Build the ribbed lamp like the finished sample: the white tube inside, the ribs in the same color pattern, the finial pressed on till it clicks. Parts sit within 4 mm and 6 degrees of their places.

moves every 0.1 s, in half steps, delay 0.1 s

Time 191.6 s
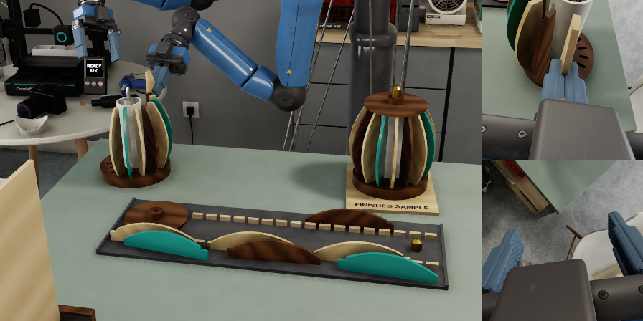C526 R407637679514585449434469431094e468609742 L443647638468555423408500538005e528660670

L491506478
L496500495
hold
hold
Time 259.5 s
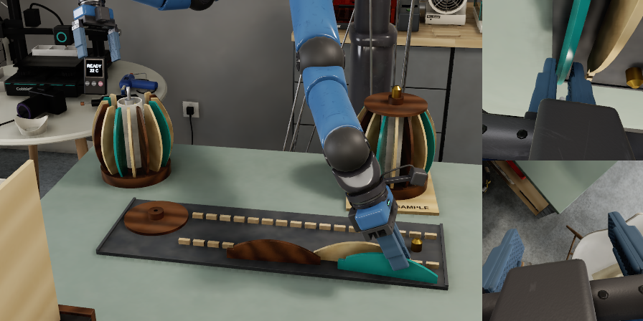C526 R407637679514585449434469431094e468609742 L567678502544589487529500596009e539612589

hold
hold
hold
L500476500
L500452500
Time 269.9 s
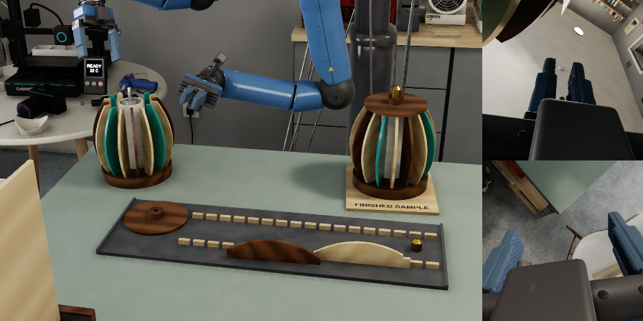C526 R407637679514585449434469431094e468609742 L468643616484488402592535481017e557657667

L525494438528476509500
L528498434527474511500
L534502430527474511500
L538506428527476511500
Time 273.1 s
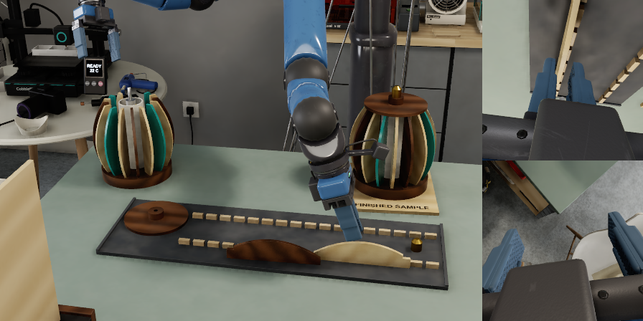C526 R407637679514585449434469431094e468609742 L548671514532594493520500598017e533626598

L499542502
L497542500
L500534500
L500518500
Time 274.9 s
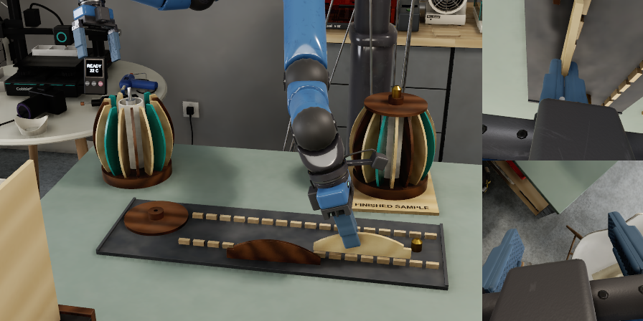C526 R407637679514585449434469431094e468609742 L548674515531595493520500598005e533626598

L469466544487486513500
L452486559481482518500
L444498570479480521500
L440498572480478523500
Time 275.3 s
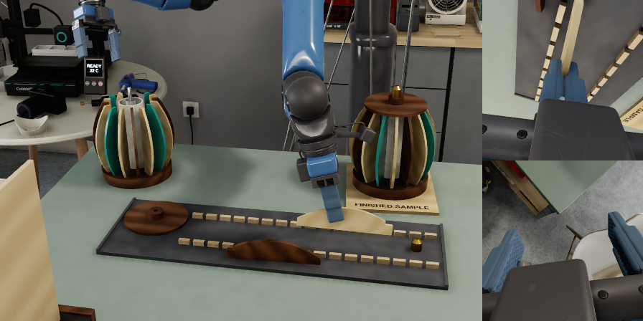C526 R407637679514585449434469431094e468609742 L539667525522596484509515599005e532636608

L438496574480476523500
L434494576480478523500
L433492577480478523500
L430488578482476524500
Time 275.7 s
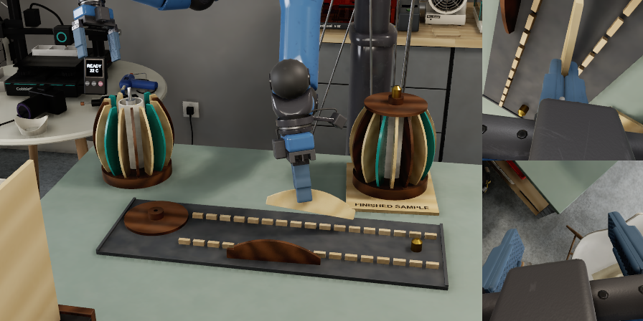C526 R407637679514585449434469431094e468609742 L526666542510595471489530595005e530649625

L428484578483476522500
L426484580483478522500
L428484578485478523500
L429482576485478523500
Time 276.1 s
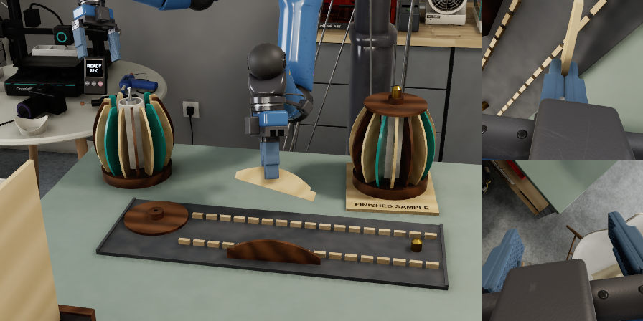C526 R407637679514585449434469431094e468609742 L510663559500591459467539586005e528656643

L428482578483478522500
L428482578483478522500
L429482576483478525500
L430482578483478525500
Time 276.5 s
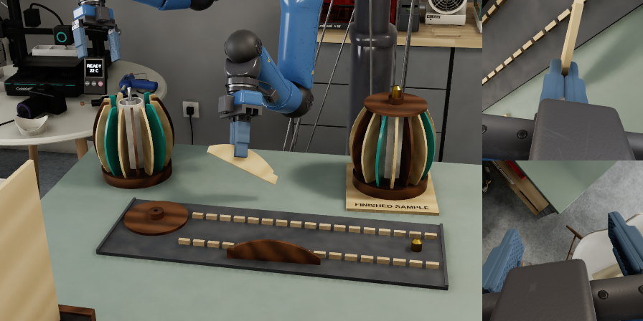C526 R407637679514585449434469431094e468609742 L494659576493584447446542573005e530659659

L434482580483478522500
L437482583483480522500
L440482585483480525500
L444482586482482527500
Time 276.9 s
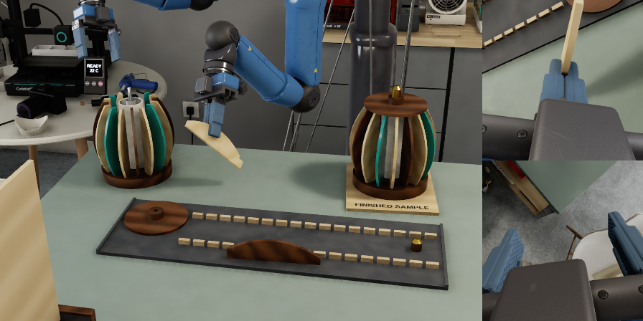C526 R407637679514585449434469431094e468609742 L480655594489575435428540557005e536660669

L452480589482482527500
L459478592482484527500
L463478595482486527500
L461480596484486528500
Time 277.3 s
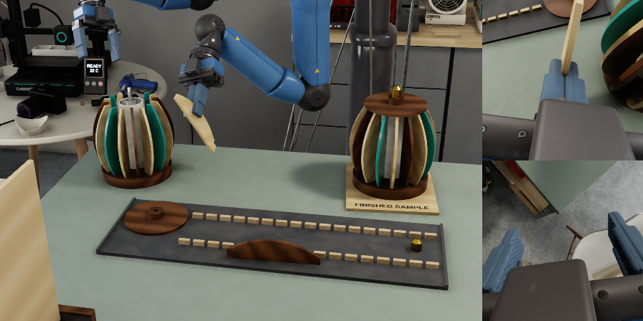C526 R407637679514585449434469431094e468609742 L470650614485562423414530542005e543660670

L453486595484486528500
L443492590482486527500
L432498579481488528500
L420502568482488529500
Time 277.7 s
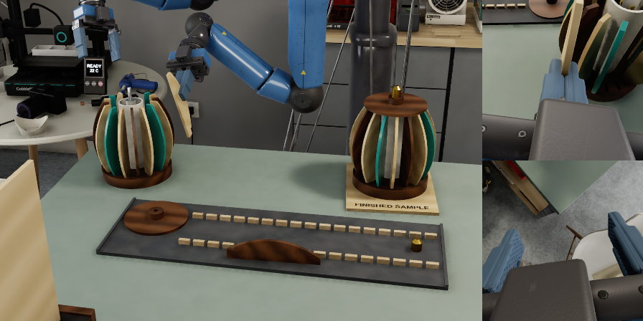C526 R407637679514585449434469431094e468609742 L459647635481547414405515529005e538660668

L415506548483490525500
L421510525486492522500
L447514487492496514500
L474514455
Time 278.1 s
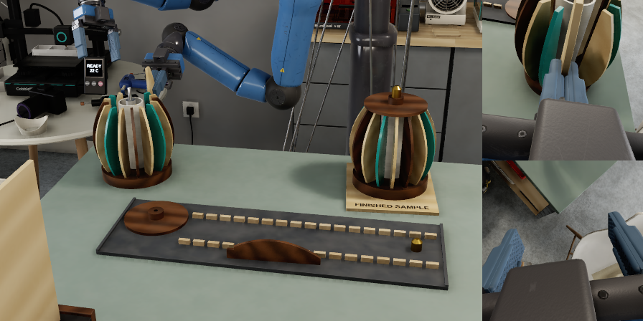C526 R407637679514585449434469431094e468609742 L442649643481533407402501520005e524659673

L490514447
L494512458
L497506478
hold
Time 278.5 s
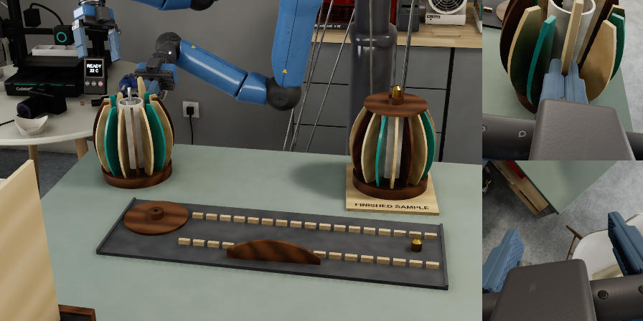C526 R407637679514585449434469431094e468609742 L439652633481533407402500520005e524659671

hold
hold
L500504493500498500500
L498510486
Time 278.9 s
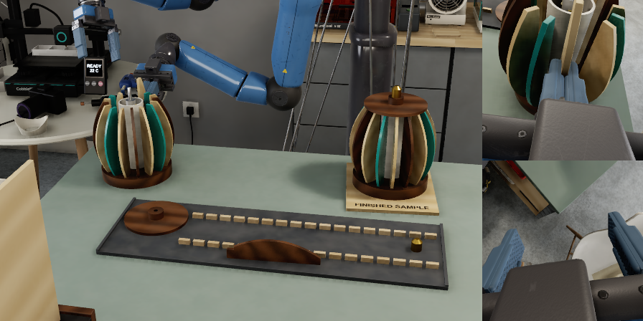C526 R407637679514585449434469431094e468609742 L439652633481533407402500521005e524659671

L497512490
L500512497
L502512501
L502512501
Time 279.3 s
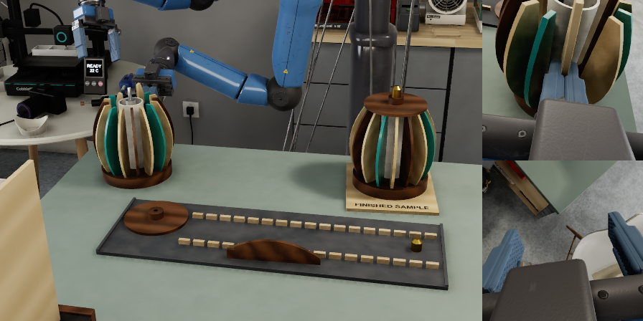C526 R407637679514585449434469431094e468609742 L439655631481533407402500520005e525659671

L500512500
L500510500
hold
hold
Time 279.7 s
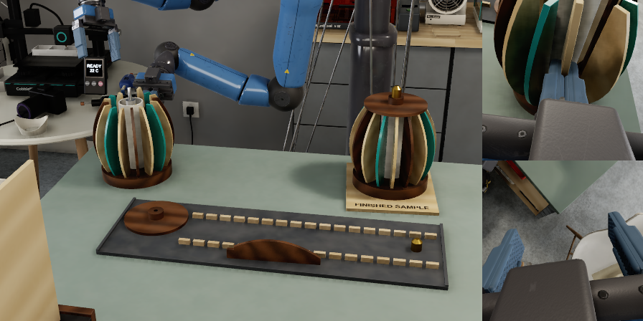C526 R407637679514585449434469431094e468609742 L439657631481532407402500520005e525659671

hold
L502506501500502500500
L502512501500504500500
L504510501500512500500
L508502499500520500500
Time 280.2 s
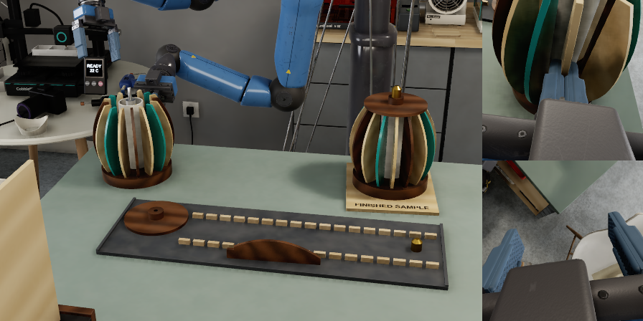C526 R407637679514585449434469431094e468609742 L439659631479532408403500522005e527659671

L512502497501528498500
L514502495503532500500
L512502497500534500500
L510502497500532500500
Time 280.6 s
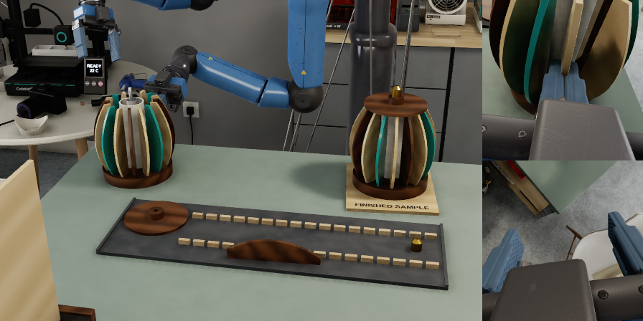C526 R407637679514585449434469431094e468609742 L442659631462532413408500540005e538660668

L507502498500526500500
L504500498500518500500
L501500498500512500500
hold
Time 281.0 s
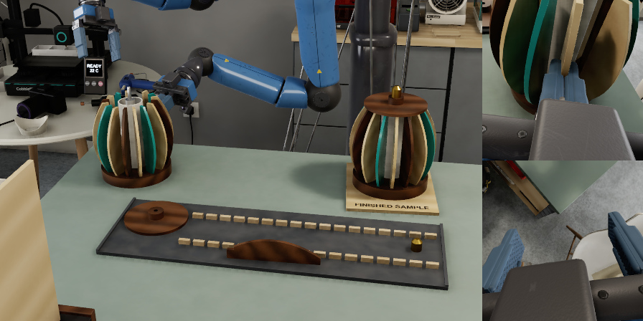C526 R407637679514585449434469431094e468609742 L443659630450532420415500553005e549659667

hold
L498500499500504500500
hold
hold
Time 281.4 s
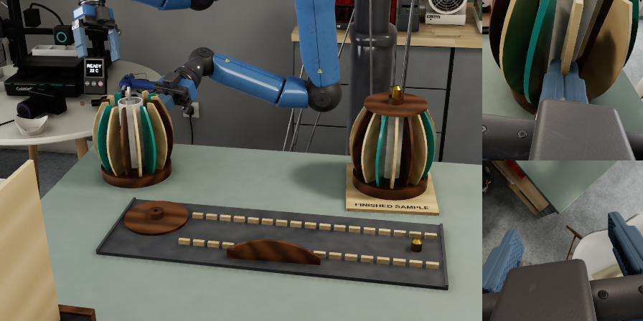C526 R407637679514585449434469431094e468609742 L443659630450533420415500553005e550659667

hold
hold
hold
hold
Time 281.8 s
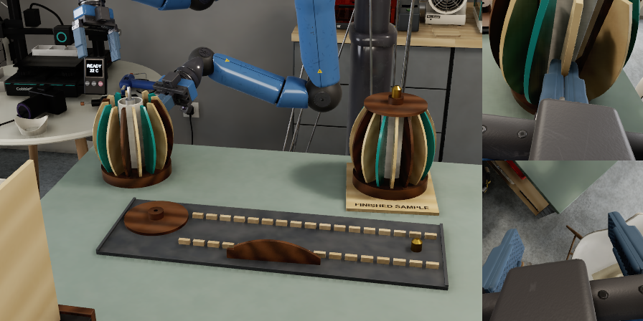C526 R407637679514585449434469431094e468609742 L443659630450533420415500553005e550659667

hold
hold
hold
hold
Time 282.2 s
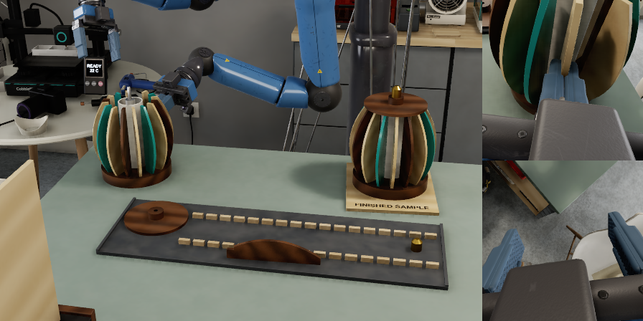C526 R407637679514585449434469431094e468609742 L443659630450533420415500553005e550659667

hold
L499500502499504502512
hold
hold
L498500499500504500500
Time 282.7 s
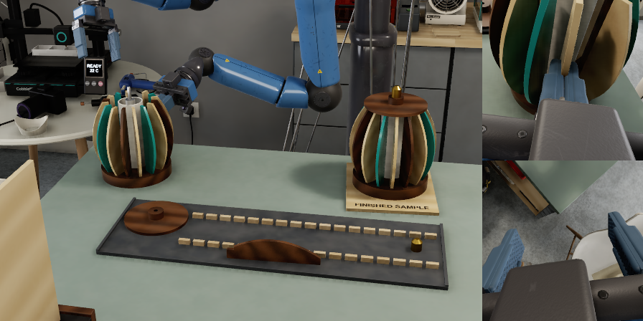C526 R407637679514585449434469431094e468609742 L443659630450532420415500553005e550659667

hold
L500500500
L502498504
L512492517
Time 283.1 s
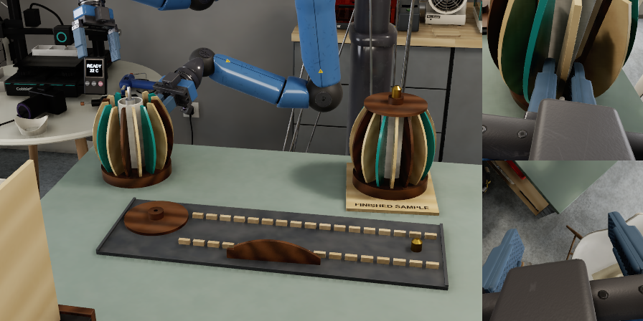C526 R407637679514585449434469431094e468609742 L443659630449533421416500554017e550659667

L522484530
L537478531504494501500
L550478523510486503500
L558482504516480505500
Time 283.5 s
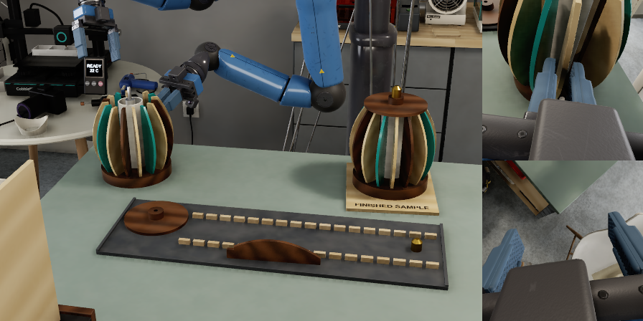C526 R407637679514585449434469431094e468609742 L448656635450533420415499553017e552658665

L557486481520474507500
L554488469522470507500
L551490463522470507500
L543494457521470509500
